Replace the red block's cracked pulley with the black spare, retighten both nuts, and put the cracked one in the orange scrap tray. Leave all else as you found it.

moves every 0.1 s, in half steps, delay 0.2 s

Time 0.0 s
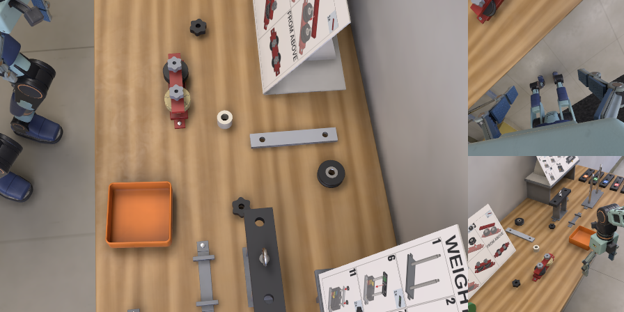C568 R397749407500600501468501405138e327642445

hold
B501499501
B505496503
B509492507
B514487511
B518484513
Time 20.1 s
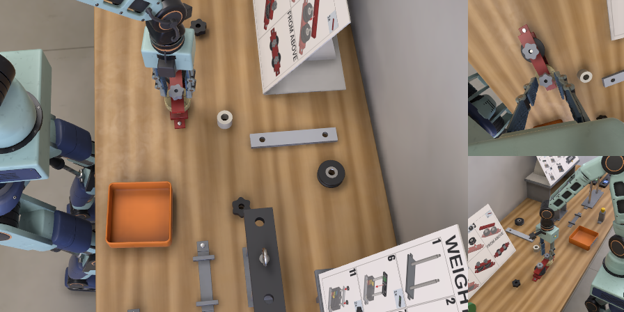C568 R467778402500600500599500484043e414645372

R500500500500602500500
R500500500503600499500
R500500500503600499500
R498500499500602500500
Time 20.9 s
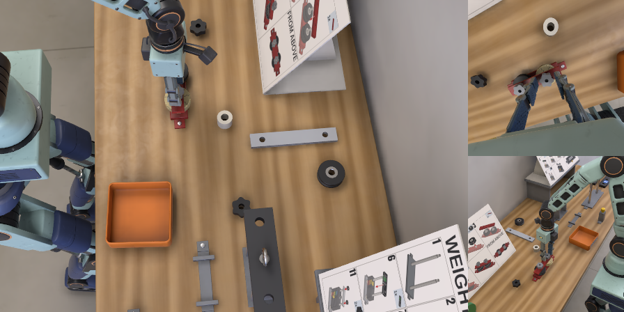C568 R467779402500600500487500401043e412644378

R500500500500600500500
R500500500500602500500
R500502500500600500500
R500502500500602500500
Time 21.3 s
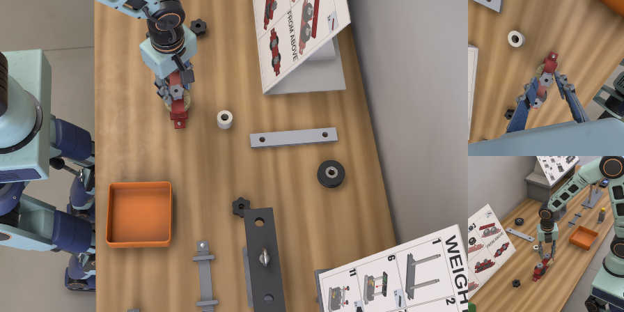C568 R467779402500600500422500438043e411644381

R500500500500598500500
R500500500500594500500
R500500500500558500500
R500500500500518500500
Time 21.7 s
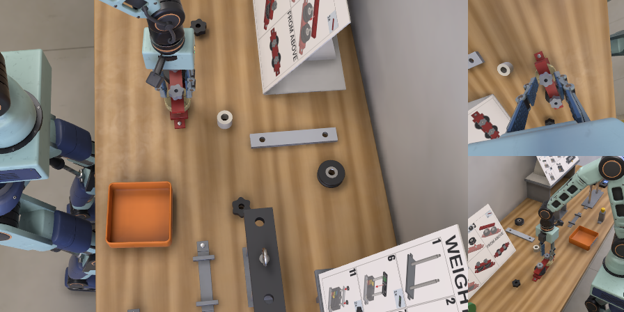C568 R467779402500600500400500510043e411644383

hold
hold
R500500500500498500479
hold
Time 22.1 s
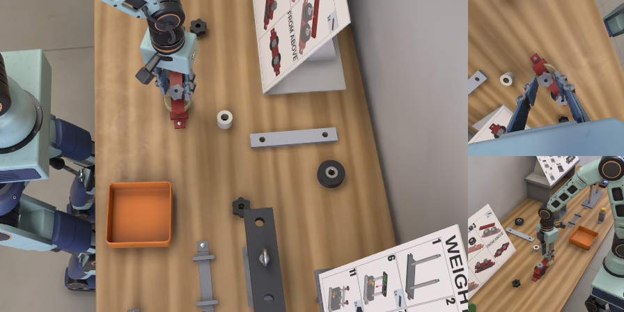C568 R467779402500600500404500527043e411644384

hold
hold
hold
hold
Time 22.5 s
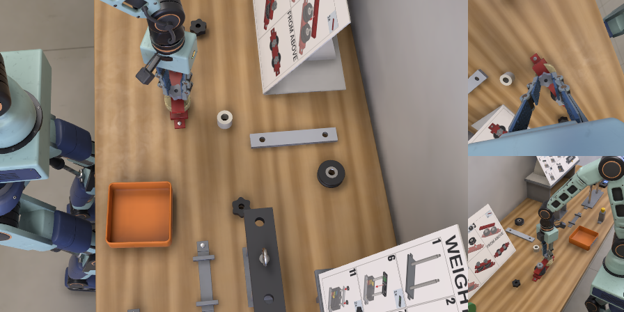C568 R467779402500600500403500526029e411644383

R500500500500494500500
R500500500500456500490
R500500500501416498500
R500500500501396498500
R500500500498394499500
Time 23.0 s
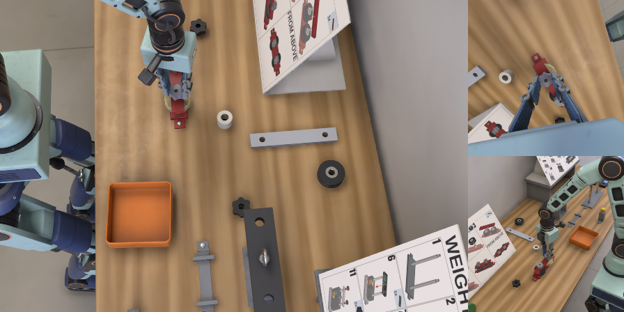C568 R467779402500600500401500512029e411644383

R502498501498394499500
R502498501500396500500e503500483
R502498501500396500500
R502498501498394499500
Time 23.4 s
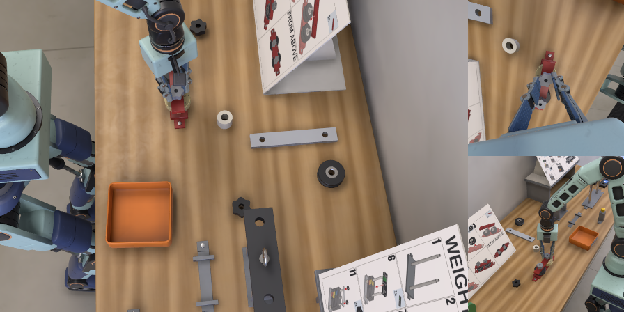C568 R467779402500600500422500437029e411644381

R502498501498396499500
R503498502500396500500
R503498502500392500500
R503498502498394499500
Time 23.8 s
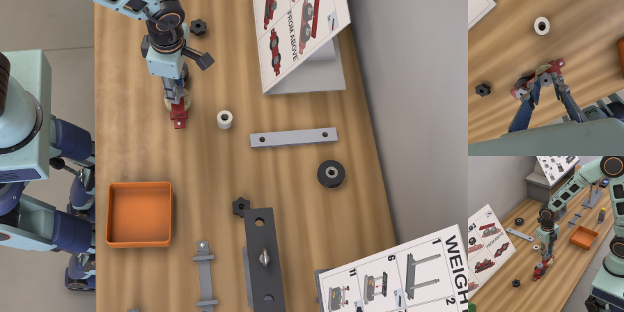C568 R467779401500600500490500400029e412644378

R503496502498396499500
R503496502498396499500
R503496502498394499500
R502496504498394499500
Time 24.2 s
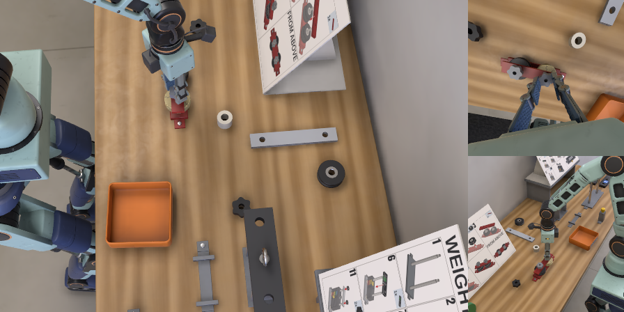C568 R467779401500600500565501424029e413644376

R502496504499394497500e504500482
R502496504499394497500
R502496504499394497500
R502496504499394497500
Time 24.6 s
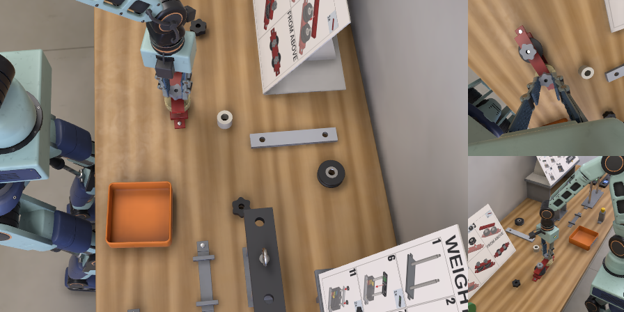C568 R467779401499600500600501494029e414645372

R501494503499396497500
R501494503499396497500
R501494503498394499500
R501494503498394499500
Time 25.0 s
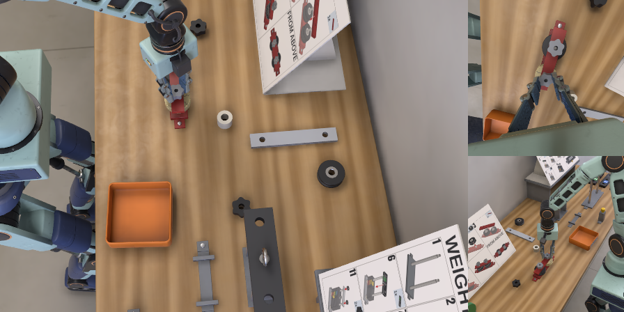C568 R467779401499600500580500561029e416645368

R501494503500394500500
R502494501500402500500
R502494501500442500500
R502494501500478500500
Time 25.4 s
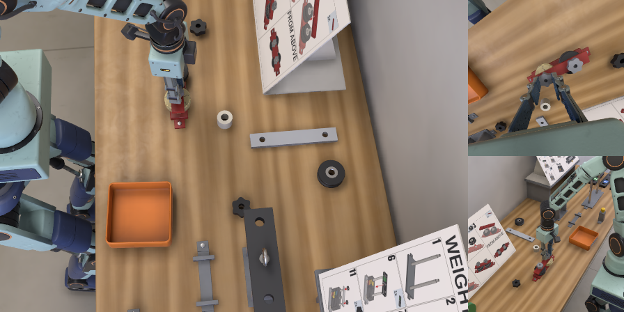C568 R467779401500600500500500600029e418647363

hold
hold
R500500500500500500500
hold
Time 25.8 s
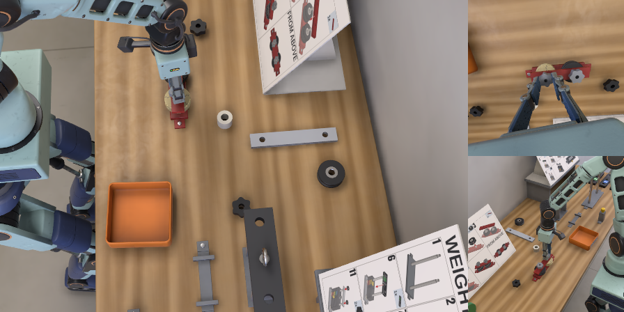C568 R467779402500600500473499596029e419647360

hold
hold
R500500500500500500500
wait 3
R500500500500500500514
R500496500500504500500
R502494501498510499500
R502494501498526499500
R500496500500548500500
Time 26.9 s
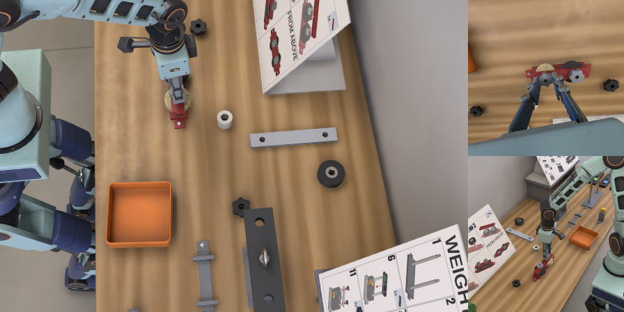C568 R467779402500600501474499597029e419647360

R498500499503572499500
R498502499503590499500
R499502502500598500500
R500500500500600500500
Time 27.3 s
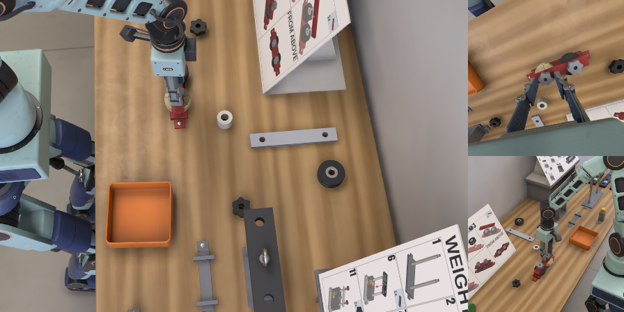C568 R467778402500600500510500600043e417646364

R500500500500602500500
R500500500502602501500
R502500501502598501500
R500500500500600500500
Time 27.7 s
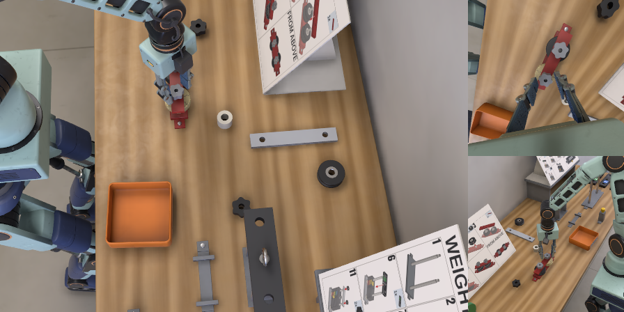C568 R467778402500600500576500565043e415645369

R498500499500600500500
R500500500500602500500
R500500500500600500500
R499500502501600498500
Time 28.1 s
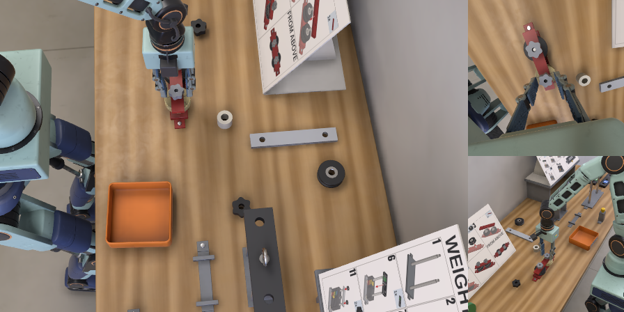C568 R467778402500600500600500494043e414644373

R500500500501600498500
R500502500502602501500
R500502500502600501500
R498500499500602500500
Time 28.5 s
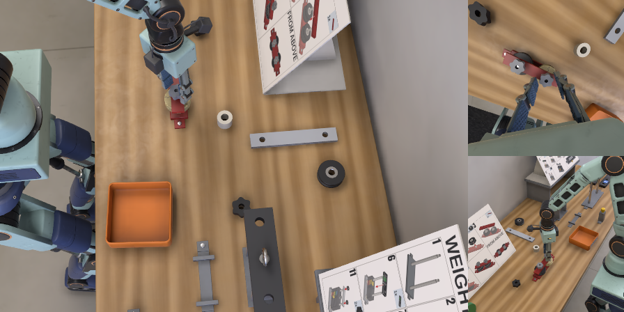C568 R467778402501600500567500426043e412644376

R498500499500600500500
R500500500502600501500
R502500501500598500500
R500500500500600500500
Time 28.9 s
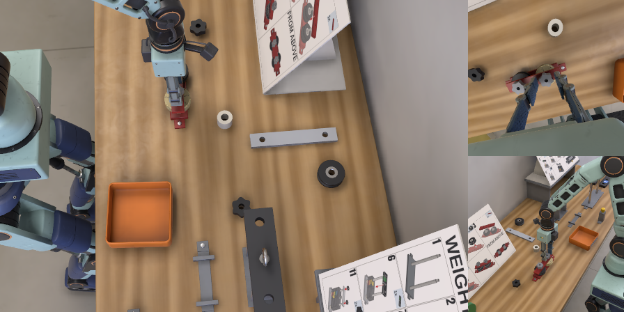C568 R467778402500600500496500400043e412644379

R499500502501600498500
R500500500501600498500
R500500500500602500500
R500500500502602501500
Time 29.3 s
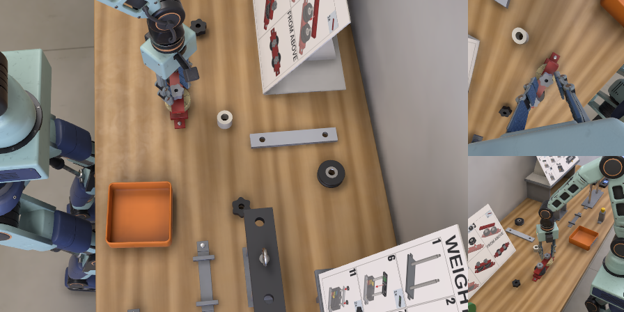C568 R467778402500600500428500430043e411644381

R500502500502600501500
R500502500500594500500
R500500500500560500500
hold
